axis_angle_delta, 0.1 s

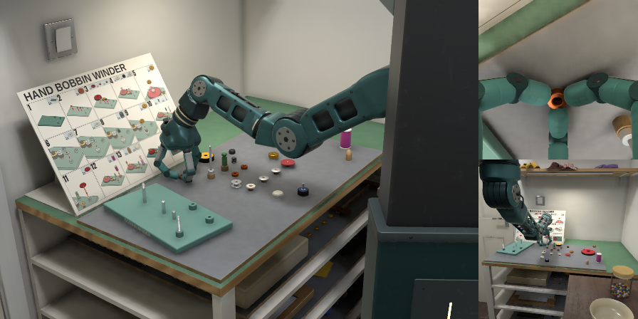R 406 497 7, 0 0 -100, -2 -100 0, 14, tips 0 -16 136, 13 7 135, -13 7 135. Base. Camera -954 266 664, 91 6 -40, 6 -100 -2

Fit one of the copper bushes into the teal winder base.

position: -0.1 0.1 0.9; gripper: 0.0; thumb: 0.0 0.3 -0.2; index: -0.3 -0.2 -0.2; middle: 0.4 -0.2 -0.2
base: 0.0 0.0 0.0
